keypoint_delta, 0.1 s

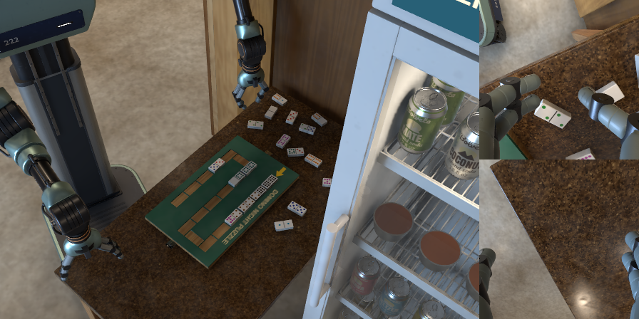R -385 1287 690, 0 100 0, 88 0 48, 126, tips 0 -75 146, 12 74 147, -12 74 147. L 33 1338 1329, 0 100 0, 93 0 38, 38, tips 0 28 145, 12 -27 147, -12 -27 147. Base. Camera 1398, 0 78 63, 100 0 0

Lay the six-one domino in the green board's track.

R500500500i500500500m500500500 L543500523501499512502500490t500500500i500501500m500500500 B500500500
